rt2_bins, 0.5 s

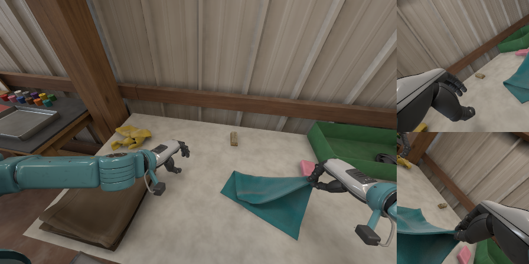R 468 -215 184, 33 16 -93, 84 41 37, 0, tips 15 37 126, 22 49 125, 4 47 125. L 428 176 159, 32 -26 -91, -93 8 -35, 40, tips 15 -20 125, 21 -75 126, 4 -74 125. Base. Head 18 42. Camera 144 26 580, 71 23 -67, 31 -95 0

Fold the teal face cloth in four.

0 140 147 173 131 118 116 255 128 129 127 128 127 128 129 127 128 128 146 145 96 140 116 149 128 128 128 128 128 128 128 128 128 128 128 128 128 128
